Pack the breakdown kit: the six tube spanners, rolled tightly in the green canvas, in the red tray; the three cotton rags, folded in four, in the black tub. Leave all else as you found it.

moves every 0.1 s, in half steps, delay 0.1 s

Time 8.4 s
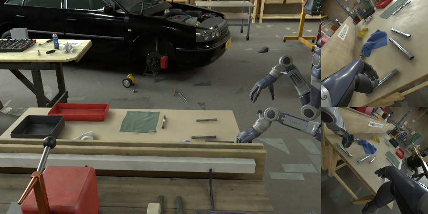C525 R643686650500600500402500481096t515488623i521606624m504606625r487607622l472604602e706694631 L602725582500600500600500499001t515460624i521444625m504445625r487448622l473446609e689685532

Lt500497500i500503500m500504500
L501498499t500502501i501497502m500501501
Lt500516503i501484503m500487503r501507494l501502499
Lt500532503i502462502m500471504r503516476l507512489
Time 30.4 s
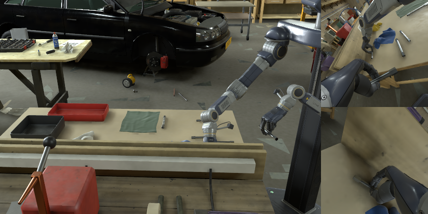C525 R561734563500600499495499400005t515537622i523557624m507557624r490540562l479539556e605671650 L631703588500600501595500530010t515467624i525443625m509441625r490457556l478459551e719695579

Rr500500497l500500498
hold
Ri499484493r500501498l500501498
Lt507462480m497516491
R503502503e494494500
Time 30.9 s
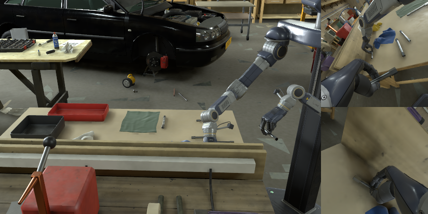C525 R561734562500600499496499400005t515537623i522556625m506557624r491541559l479540553e605671650 L631703588500600501595500530010t515467624i525443625m509441625r490457556l478459551e719695579

R503492503r499501498l500501499e492492503
R503476503e492496506
R502458504t504529486i497484493m499483491r499501499
R503450506t504519491i498489496m500492497l500501500
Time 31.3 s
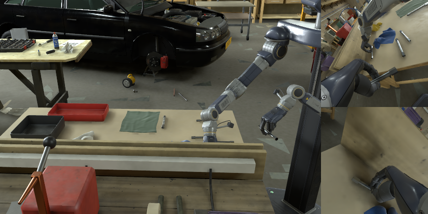C525 R561730563500600500496500400000t515546620i523551623m506550621r490542557l479541552e603670652 L631703588500600501595500530010t516467624i525443625m510442625r490457556l478459551e719695579

R503444508t504520490i497488495m500492496r500501500
R503456511t499494505i501500502m500501504r500498509l500498508
R505478507t499495504i501499501
Rt499497503i501497500m499500502r500499507
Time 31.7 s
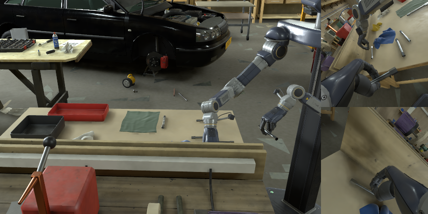C525 R561720564500600499495499400000t516544623i523553626m507551624r490540562l478540556e602670655 L631703588500600501595500530010t516467624i525443625m510442625r490457556l478459551e719695579

Rt500506498i499495498m500497498r500500501
Rt501510496i498494497m500496498r500500498l501500498 Lt507462480i495522490m495517491
Rt500506498i499499500m500496498
Rt499490503i501514504m499490488r500500498
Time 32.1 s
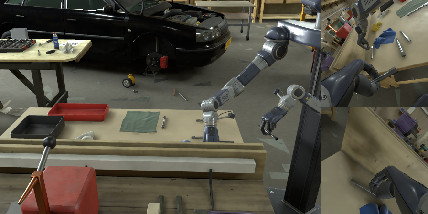C525 R561720564500600500496500400000t516544623i524552625m506551625r490540564l479539558e602670655 L631703588500600501595500530009t517467624i521441626m502443624r490457556l478459551e719695579

Rt499472505i497534503m498486471r501500500 Li499525488m505510494
R501498501t497455502i494545499m500492457r500500502l500500501 Lt501463481m504508496
Rt500463499m501503464l500500502
Rt501474496i495520496 Lt499463481m500511494
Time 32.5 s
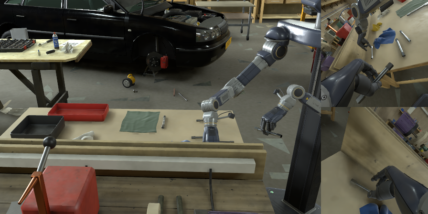C525 R561720564500600500496500400039t514510628i520590628m505538586r490540565l479539558e602670655 L631703588500600501595500530009t521467624i524441626m505444624r490457556l478459551e719695579

Rt501484496i496511496
Lt501463481m500514492
hold
Ri500504499
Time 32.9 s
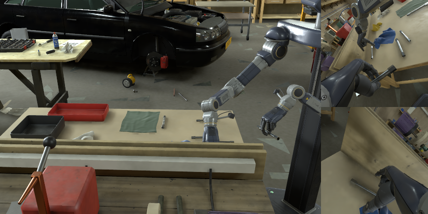C525 R561720564500600500496500400069t515489623i515602625m506543575r490540566l479539559e602670655 L631703588500600501595500530010t517467624i524441626m505442625r490457556l478459551e719695579

hold
hold
hold
Rt500502501i500499500
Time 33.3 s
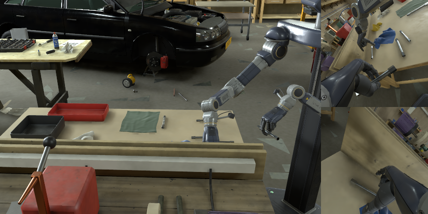C525 R561720564500600500496500400072t515488623i515606624m506543575r490540566l479539559e602670655 L631703588500600501595500530010t517467624i524441626m505442625r490457556l478459551e719695579

R503500500t500514502i500491502 Lt502463482i495523489
R503504500t500516500i500484501
R503506500t500513498i500484496
R503506500t500508493i500488491
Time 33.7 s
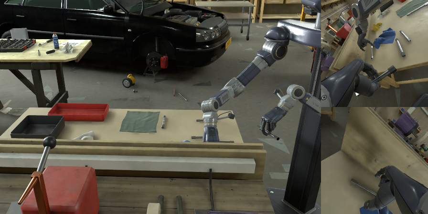C525 R562721564500600500496500400047t515504624i515589624m506543575r490540566l479539559e603670655 L631703588500600501595500530010t516467624i523441626m505442625r490457556l478459551e719695579

R501508499t501510486i501488483
R501508499500498500500t501510485i501490487 Lt501463481
R500506500t501511489i501490492
R500506500t501512495i501491498
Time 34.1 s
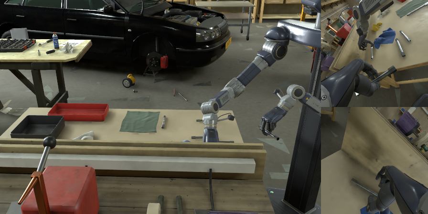C525 R561723564500600500496500400025t516518607i517573607m506543575r490540566l479539559e603670654 L631703588500600501595500530010t515466624i523442626m505441625r490457556l478459551e719695579

R503508500i501495500
R503508500t500502499i500496500 Lm500517490
R501508499t500499500
R501506499500498500500t500499500
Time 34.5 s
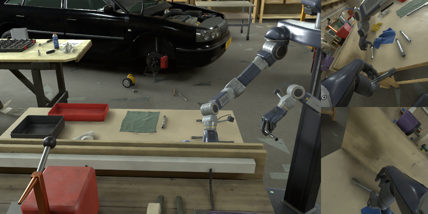C525 R561725564500600500496500400017t517523606i517568607m506543575r490540566l479539559e603670653 L631703588500600501595500530010t514467624i523442626m503441624r490457556l478459551e719695579

R501506499t500503500i500499500
R503506500t500503499i500496499m500500499
R503508500t500502500i500499500
R501508501501498501500t500503499i500497499
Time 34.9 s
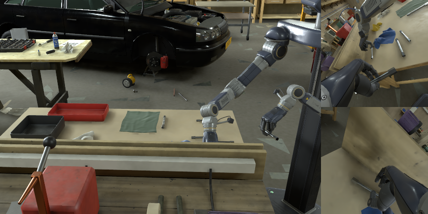C525 R561727563500600500497500400014t517526606i517566607m506543574r490540566l479539559e603670652 L631703588500600501595500530010t514467624i523442626m502441624r490457556l478459551e719695579

R500508500t501500501i500502501
R501506499
R501506499t500499501
R501506499
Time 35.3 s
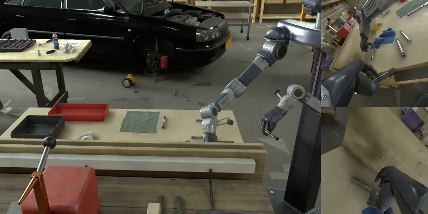C525 R561729563500600500498500400014t518526607i517568608m506543574r490540566l479539559e603670651 L631703588500600501595500530010t514467624i523442626m502441624r490457556l478459551e719695579

R503506500
R503506500499498501500
R503506500
R501502501500500500500
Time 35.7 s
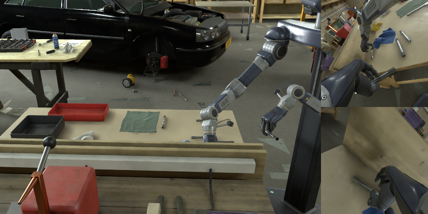C525 R561731563499600500499500400014t517526607i517568608m506543574r490540566l479539559e604670651 L631703588500600501595500530010t514467624i523442626m502441624r490457556l478459551e719695579

hold
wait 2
R503502500
R503508500
R501512501
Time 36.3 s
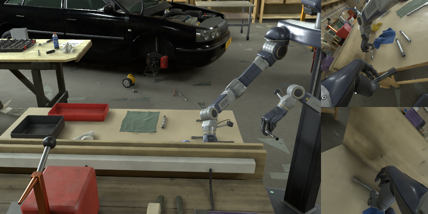C525 R561731563500600500499500400014t517526607i517568608m506543574r490540566l479539559e604670650 L631703588500600501595500530010t514467624i523442626m502441624r490457556l478459551e719695579

R500514500 Lt503464482i496524489m503518491
R500514500
R501514501
R501512501 Lt505463481i495521489m499517491
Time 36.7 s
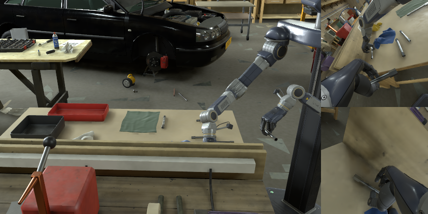C525 R561735562500600500499500400014t517526607i517568608m506543574r490540566l479539559e604670649 L631703588500600501595500530010t512467624i524444625m506440625r490457556l478459551e719695579

R501512501
R500508500499498499500
R501504501 Lt509462481m500519490
R501500501500500500500
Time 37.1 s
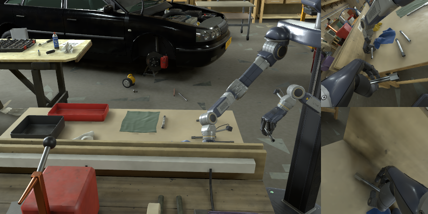C525 R560737562500600500500500400014t517526607i517568608m506543574r490540566l479539559e605669647 L631703588500600501595500530009t509468623i526447624m504440625r490457556l478459551e719695579

hold
hold
Lt511461481i493519490m503519490
R503500500
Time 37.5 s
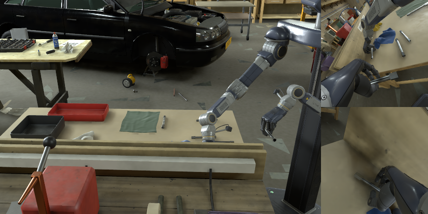C525 R560738563500600500499500400014t517526607i517568608m506543574r490540566l479539559e605670647 L631703588500600501595500530009t510468624i526446624m502441625r490457556l478459551e719695579

hold
R501500501
R501500501
R501502501
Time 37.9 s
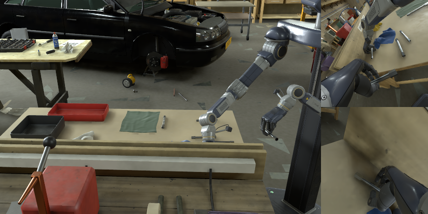C525 R560738562500600500499500400014t517526607i517568608m506543574r490540566l479539559e605669647 L631703588500600501595500530010t512468624i524444625m502442624r490457556l478459551e719695579

hold
R504500501
R504500501
R501502501 Lt509460480
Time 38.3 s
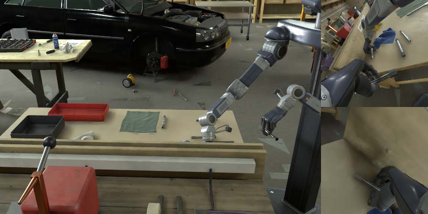C525 R561739562500600500499500400014t517526607i517568608m506543574r490540566l479539559e605670647 L631703588500600501595500530010t512468624i524444625m502442624r490457556l478459551e719695579

R501502501
hold
hold
Rt500505500i500495500
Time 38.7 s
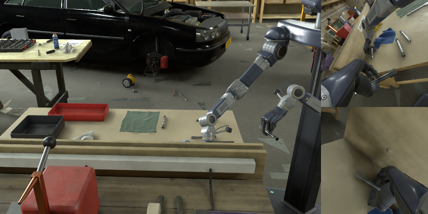C525 R560739562500600500499500400014t517526607i517568608m506543574r490540566l479539559e605669646 L631703588500600501595500530010t513468624i524444625m502442624r490457556l478459551e719695579

hold
Ri500495500
Ri501495500m500500501
Rt501501500i501495500 Lt509460479i496522488
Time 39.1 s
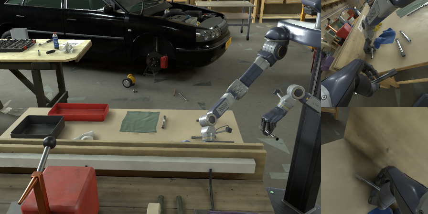C525 R561739562500600500499500400007t517531607i518563608m506543574r490540566l479539559e605669646 L631703588500600501595500530010t513468624i524444625m502442624r490457556l478459551e719695579

Rt501502500i501495500
Rt500500499i500499499
R501500501t500502498i500497498m500500498r500500499l500500499
R501502501t500505497i500495497m500500497r500500497l501500497 Lt506461480i498523489m503515492
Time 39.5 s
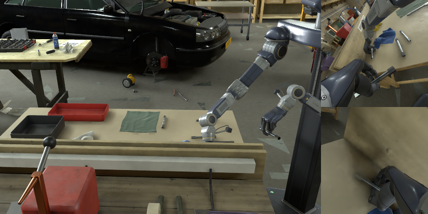C525 R561739562500600500499500400006t518531607i518560608m506543575r490540566l479539559e605669646 L631703588500600501595500530010t515468624i521442625m502444624r490457556l478459551e719695579

Rm500500497
Rt500506498i501494498m500500497r500500497l501501497 Lt504461480i498524489m501512494
R503502503m500500497r500500497l501500498 Li496524488m497508496
Rm500500497l500500498
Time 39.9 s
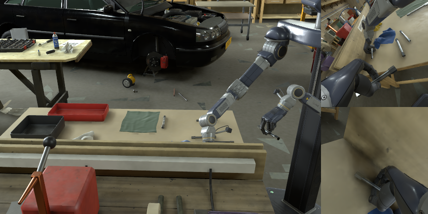C525 R560739562500600500499500400004t518532606i518559607m506543570r490540562l479540556e605669646 L631703588500600501595500530010t517468624i522442625m508443624r490457556l478459551e719695579

Rm500500497r500500497l500500498 Lt503461480i497523489m498511495
Lt505462480i496524488m498514493
Rm500500497r500501497l500501498
Lm499517491
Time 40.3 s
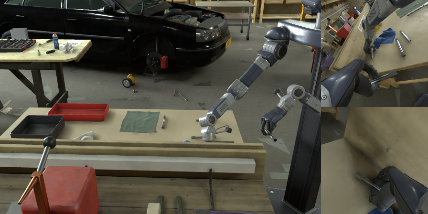C525 R560739562500600500499500400004t517533606i518559607m506543567r490540559l479540553e605669646 L631703588500600501595500530010t512467623i523443625m506440625r490457556l478459551e719695579

Rm500500497l500501498
Lt509462480i497522489m498516492
Rm500501498r500501499l500501499 Lm496513493
hold
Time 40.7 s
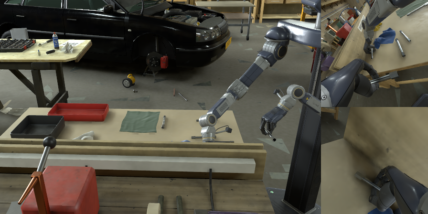C525 R560739562500600500499500400004t517533606i518559607m506543564r490541557l478541551e605669646 L631703588500600501595500530009t512467623i523444625m509441625r490457556l478459551e719695579

R501498501 Lt510462480m497515492
R503496503m500501500r499502499
R501490501
R501484501
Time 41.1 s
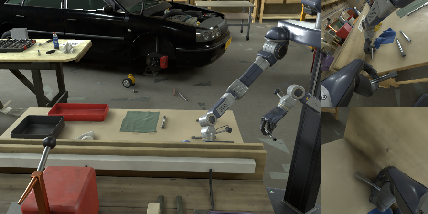C525 R561739563500600500499500400004t517533607i518559608m506545563r490542556l478541551e605670647 L631703588500600501595500530010t512467623i523443625m508440625r490457556l478459551e719695579

R503480500
R504480501 Lt511462480m497516492
R501480501
R501482501
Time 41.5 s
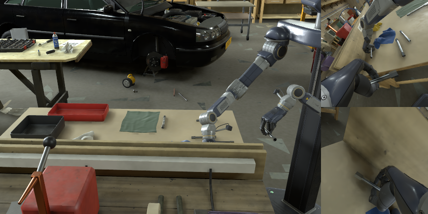C525 R561735563500600500499500400005t517533607i518559608m506545563r490543556l478542551e604670648 L631703588500600501595500530010t513467624i522443625m507441625r490457556l478459551e719695579

R501482501
R503482500
R501482501
R501482501
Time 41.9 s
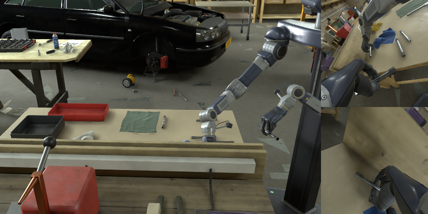C525 R561732562500600500499500400005t517533607i518559608m506545563r490543556l478542551e604670649 L631703588500600501595500530010t515467624i522442625m506442624r490457556l478459551e719695579

R501482501
R503482500
R503486500
R503490500
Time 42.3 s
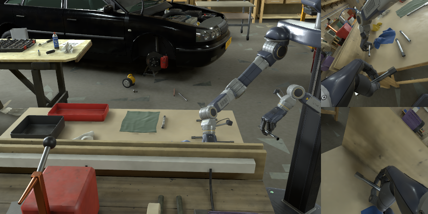C525 R560729562500600500499500400005t517533607i518559608m506545563r490543556l478542551e603669650 L631703588500600501595500530010t515467624i522442625m506442624r490457556l478459551e719695579

hold
R503496503
hold
hold
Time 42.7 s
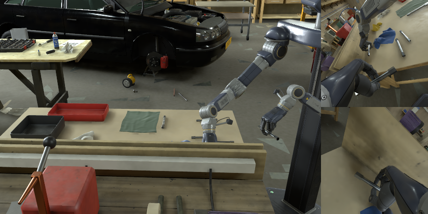C525 R561728562500600500499500400005t517533607i518559608m506545563r490543556l478542551e603669650 L631703588500600501595500530010t515467624i522442625m506442624r490457556l478459551e719695579

hold
R503480506 L501500496
R505458510 L500500489
R506440517 L499502480
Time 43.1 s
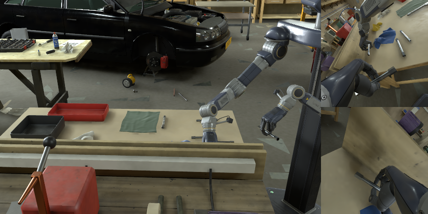C525 R561724563500600500499500400005t517533607i518559608m506545563r490543556l478542551e603670652 L631703587500600501595500530010t515467624i522442625m506442624r490457556l478459551e720695579

R511434524500502500500 L499502475
R516446536500510500500 L497502470500498500500
R522464547500518500500e512522552 L498502473500496500500
R525480558501526499500 L499502475499494501500
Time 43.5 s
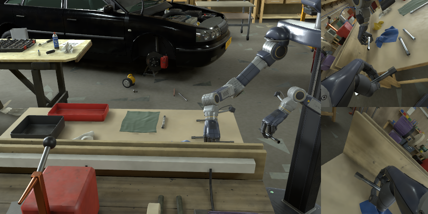C525 R564712571500600499492499400005t517533607i518559608m506545563r490543556l478542551e604673662 L630704581500600501595499531010t515467624i522442625m506442624r490457556l478459551e720695580

R529490565501530499500 L499502480499494501500
R532496568500532500500 L499502480500494500500
R531498570500532500500 L499500477500494500500
R531500570501530499500 L498502476500494500500t506462480
